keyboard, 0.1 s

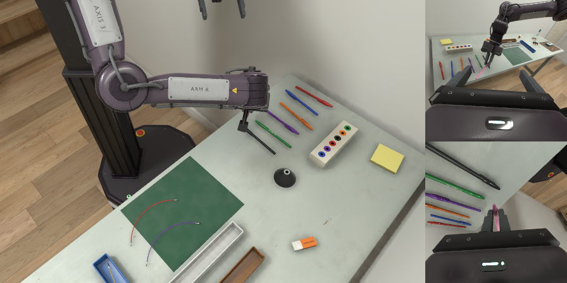R 109 745 669, 7 88 47, -99 0 15, 12. L 33 554 883, 17 36 -91, -97 -11 -23, 110. Camera 1610, 0 81 59, 100 0 0

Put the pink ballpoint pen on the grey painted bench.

R> a8 r6 s10 e6 x2
